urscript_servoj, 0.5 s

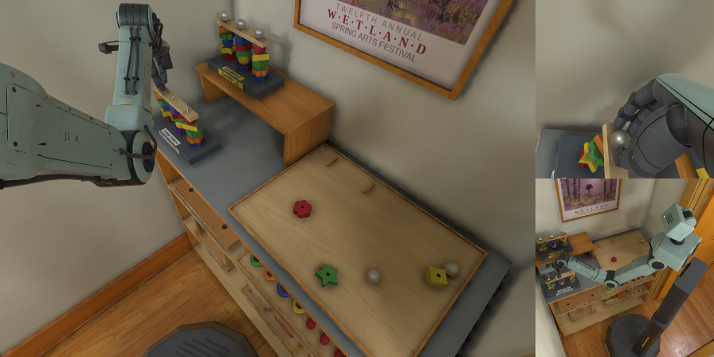R joints -28 30 85 5 -77 -8, 672 348 177, 2 1 -100, 81 58 2, 23, tips 14 36 147, 33 77 149, 7 79 150, -13 52 69. Torso joints 833. Base. Camera 55 -283 678, 59 25 -76, 39 -92 0
servoj([-0.4805, 0.5220, 1.4863, 0.0818, -1.3429, -0.1315])
rq_move(203)
set_thumb([0.014, 0.036, 0.147])
set_index([0.033, 0.077, 0.149])
set_middle([0.007, 0.079, 0.150])
set_ring([-0.013, 0.052, 0.069])
set_torso([0.833])
set_base([0.000, 0.000, 0.0000])

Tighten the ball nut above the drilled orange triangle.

servoj([-0.3718, 0.6364, 1.2731, 0.4900, -1.4395, -0.7947])
rq_move(190)
set_thumb([0.019, 0.032, 0.149])
set_index([0.031, 0.080, 0.150])
set_middle([0.008, 0.080, 0.150])
set_ring([-0.013, 0.048, 0.080])
set_base([0.000, 0.000, -0.0001])
